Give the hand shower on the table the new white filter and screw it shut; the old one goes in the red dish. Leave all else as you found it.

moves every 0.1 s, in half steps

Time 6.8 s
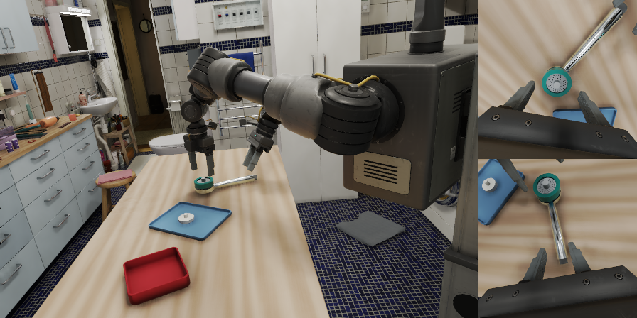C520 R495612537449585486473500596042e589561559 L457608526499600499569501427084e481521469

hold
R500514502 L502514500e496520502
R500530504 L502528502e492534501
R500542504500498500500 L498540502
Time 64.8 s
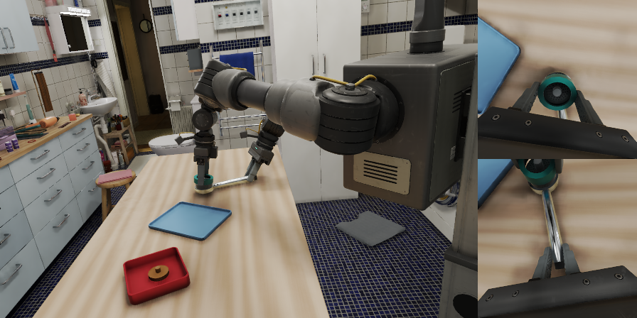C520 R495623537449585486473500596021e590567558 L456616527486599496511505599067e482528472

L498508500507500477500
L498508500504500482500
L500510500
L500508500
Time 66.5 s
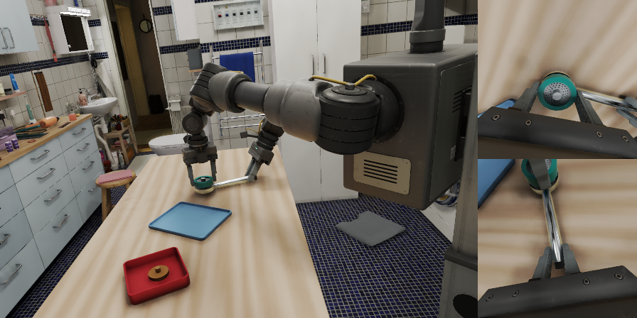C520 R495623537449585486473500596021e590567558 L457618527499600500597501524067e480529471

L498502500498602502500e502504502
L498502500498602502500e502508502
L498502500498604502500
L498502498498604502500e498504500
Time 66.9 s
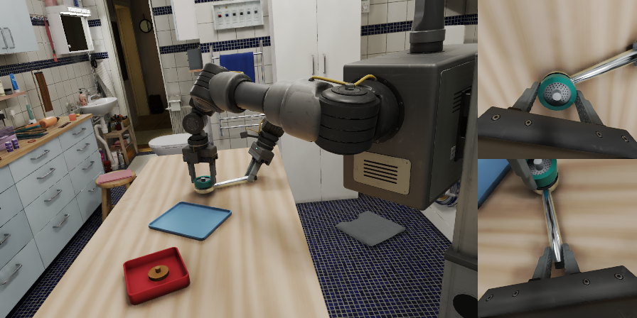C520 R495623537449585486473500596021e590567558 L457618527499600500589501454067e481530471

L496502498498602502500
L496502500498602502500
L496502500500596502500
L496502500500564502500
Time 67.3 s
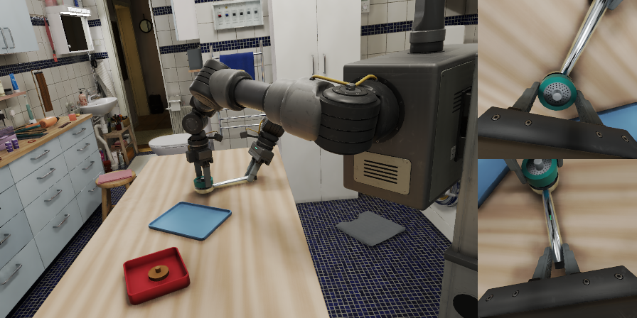C520 R495623537449585486473499596021e590567558 L457618527499600500541500409067e481528471

L496502500500526502500
hold
L496502500500500502500
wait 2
L496502500500498502510
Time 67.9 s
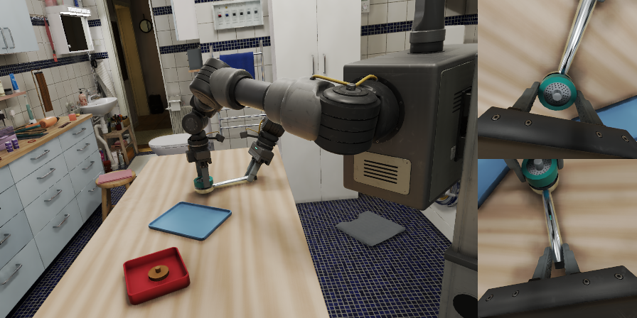C520 R495623537449585486473499596021e590567558 L457618527499600499535500406067e481527471

hold
hold
hold
hold
hold
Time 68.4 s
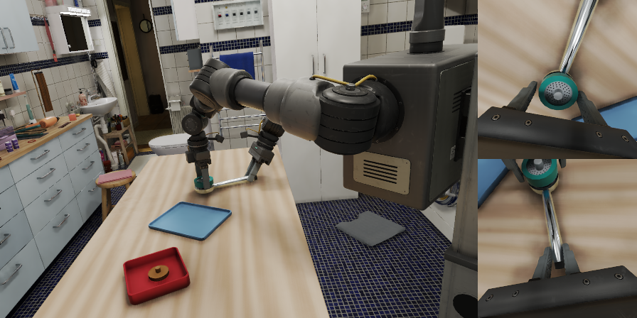C520 R495623537449585486473500596021e591567558 L456618527499600499536500407077e481527471

L502498500502476500500
L502500500502432500500
L500500500502396500500
L500500500502384500500
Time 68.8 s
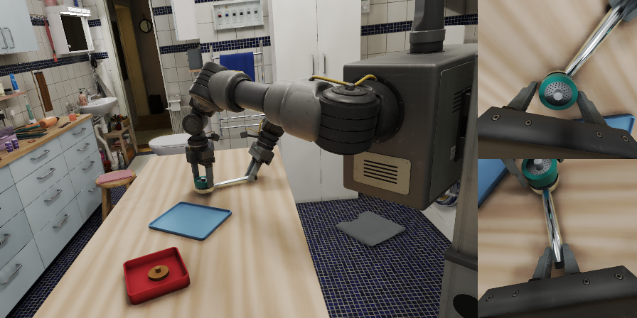C520 R495623537449585486473500596021e590567558 L456618527499600500570501428077e480530471

L500500500502382500500
L502500500502382500500
L502500498500382500500
L500500500500384500500e503506506
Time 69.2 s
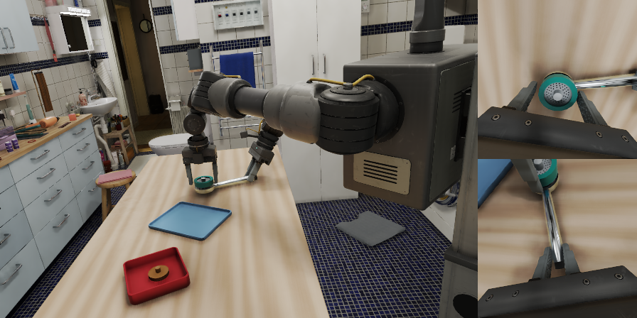C520 R495623537449585486473500596021e590567558 L457618527499600500600501503077e480534472

L502500500502382500500
L500498500502382502500e496498500
L500500498502382502500e500498498
L500500500502382500500e502498500
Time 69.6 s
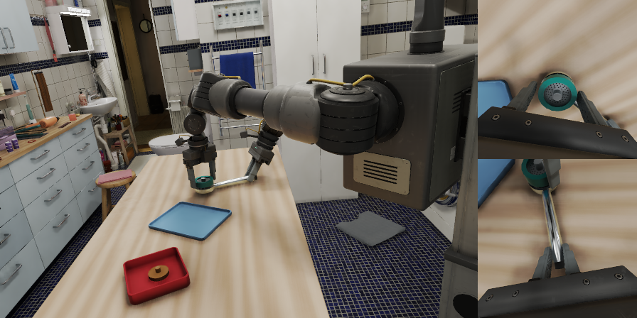C520 R495623537449585486473500596021e590567558 L457618527498600500565502576077e480534472

L502500500502382500500e502498500
L500500500502382500500e500500500
L500500500502382500500e498502500
L500498500502382500500e500500500
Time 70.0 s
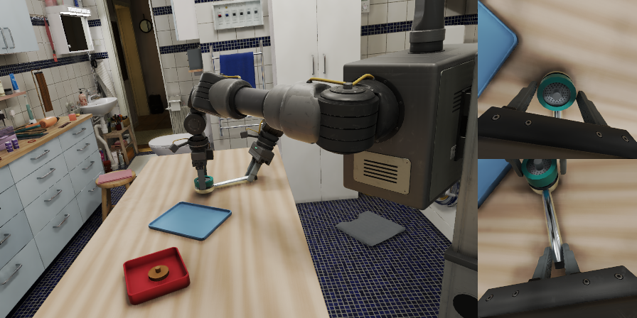C520 R495623537449585486473500596021e590567558 L457618527498600500488500599077e480534472

L500500498502382500500e502498502
Re498496500 L502500500502382500500e502498500
L502500498502382500500e498498498
L502502498500382500500e500500502
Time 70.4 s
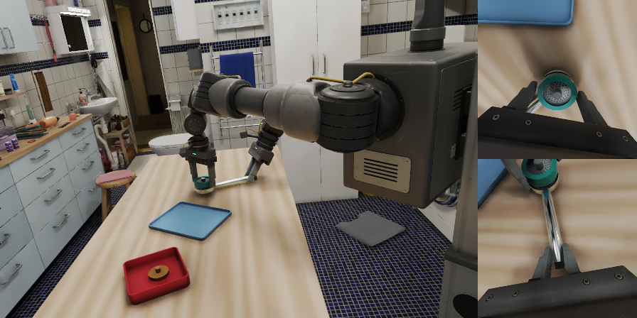C520 R495623537449585486473500596021e590567558 L457618527498600500418499558077e480535472

L498496502502382500500
L500502500502382500500e502500498
L500498500502382500500
L500500498502382500500e500500498
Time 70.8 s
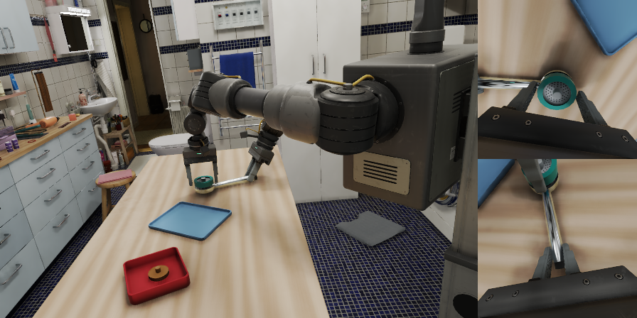C520 R495623538449585486473500596021e590567558 L457618527498600500402498479077e481534472

L502500498502382500500e500498498
L500498500502382500500
L500500500502406500500
L500502498500450500500
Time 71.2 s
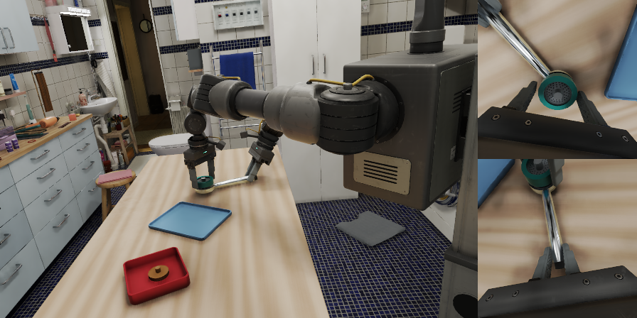C520 R495623537449585486473500596021e590567558 L457618527498600500445499417077e481536472

hold
hold
L502500500500500500484
hold
hold
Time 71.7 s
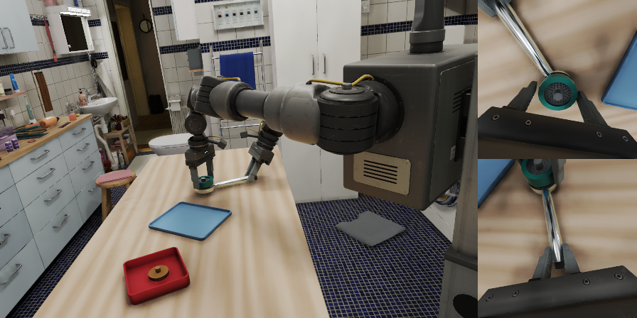C520 R495623537449585486473500596021e590567558 L457618527498600499451499413077e481536472

hold
hold
hold
L500498500500504500492
L500498500500516500500
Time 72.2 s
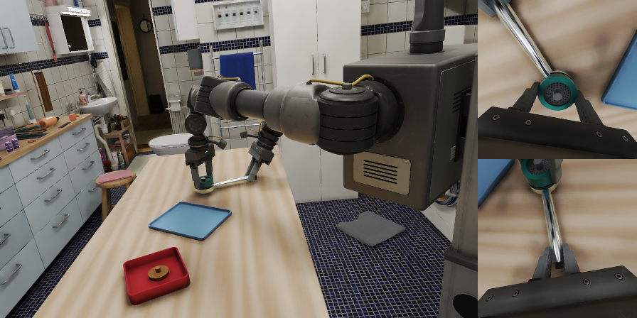C520 R495623537449585486473500596021e590567558 L457618527498600499450499413067e481536472

L500498500500536500500
L500500500500568500500e495482493
L500500500498596500500
L500500500498612500500
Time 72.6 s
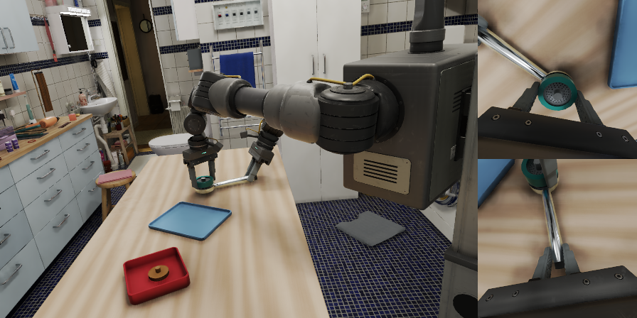C520 R495623537449585486473500596021e590567558 L457618527499600500418499442067e481533472

L500500500498614500500
L500500500498614500500
L500500500498616500500e502490500
L500500500498614500500e498498500
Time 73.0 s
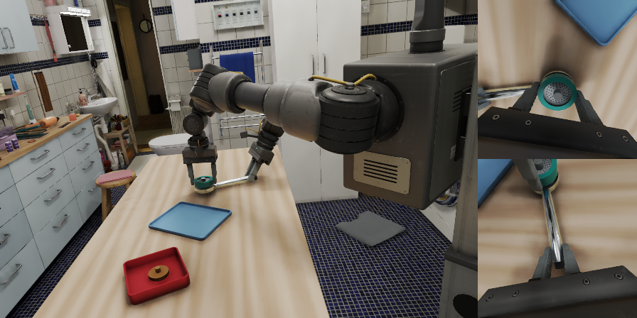C520 R495623537449585486473500596021e590567558 L457618527499600500402499519067e480530471

L500500500498614500500e498500500
L500500500498616500500e498498500
L500500500498616500500e502502502
L500498500498614502500e498500500
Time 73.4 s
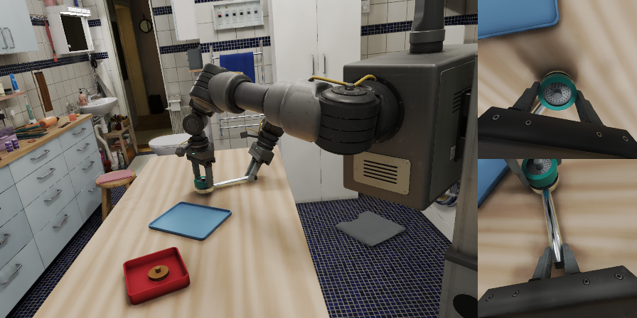C520 R495623537449585486473500596021e590567558 L457618527499600499446500584067e480530471

L500498500498614502500e498498500
L500500500498616500500e502500502
L500500500498616500500e502502502
L500498500500616500500e498500498
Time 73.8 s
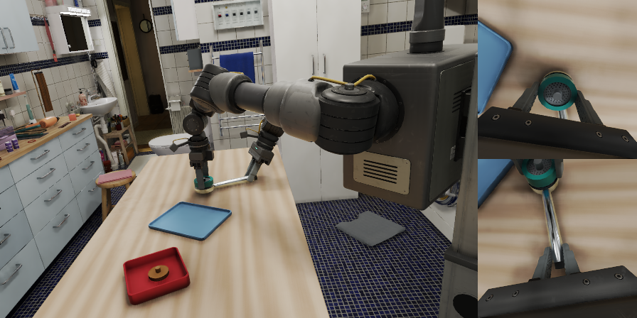C520 R495623537449585486473500596021e590567558 L457618527499600499523501597067e481530471

L500498500500616500500e500498498
L500498500498616500500e498496500
L500498500498616500500e498496500
L500498500500616500500e498502498
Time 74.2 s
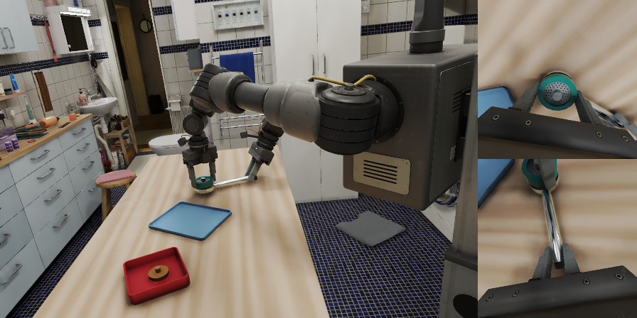C520 R495623537449585486473500596021e590567558 L457618527499600499587501550067e481530471

L500498500500616500500
L500500500500616500500e498502498
L500498500498616500500e500504502
L502498500498616500500e502504502
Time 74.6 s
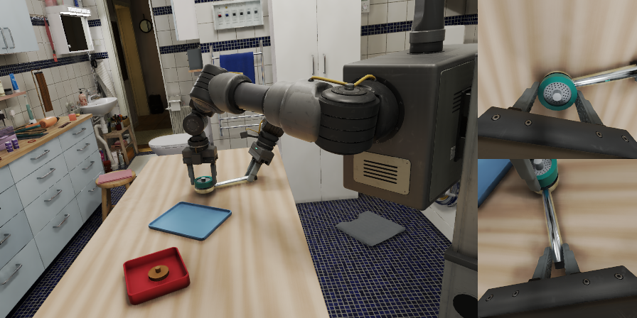C520 R495623537449585486473499596021e590567558 L457618527499600499596501471067e481530471

L500498500498614500500e498498500
L500500500500614500500
L500498500500608500500
L500498500500572500500
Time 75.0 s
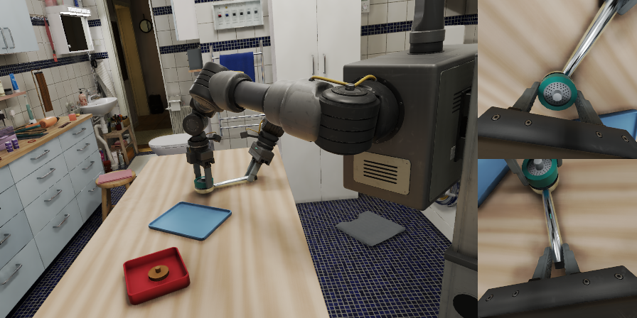C520 R495623537449585486473499596021e590567558 L457619527499600499547500412067e481528471

hold
L500498500500506500500
hold
hold
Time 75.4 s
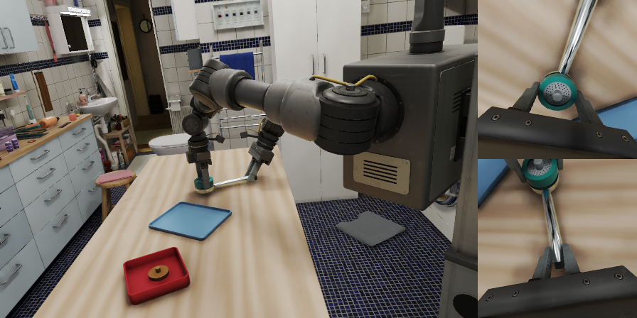C520 R495623537449585486473500596021e590567558 L457619527499600499535500406067e481528471

L502498500500500500510
hold
hold
hold
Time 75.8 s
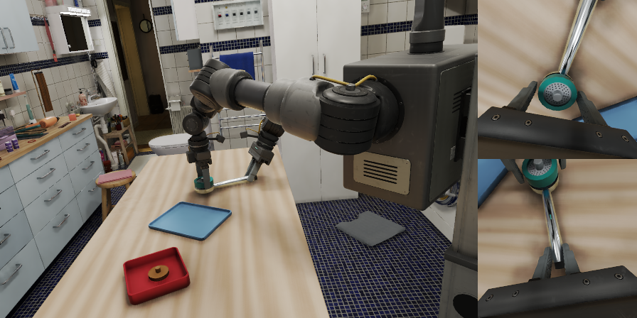C520 R495623537449585486473500596021e590567558 L457618527499600499535500406077e481528471

L498500500502474500500
L500500500502430502500
L500500500502396502500
L500500500502384500500
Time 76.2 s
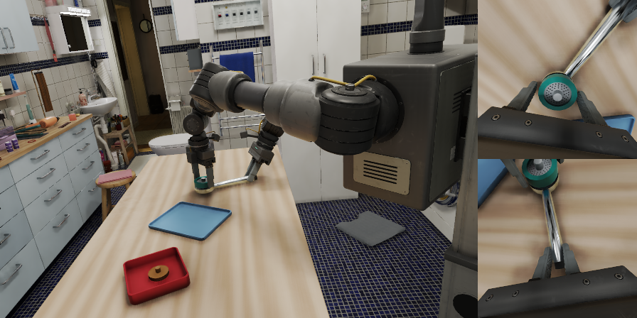C520 R495623537449585486473500596021e590567558 L457618527498600500569501428077e480530471

L500500498502382500500
L500500498502384500500
L502500498502384500500
L500500500502382500500e502506502
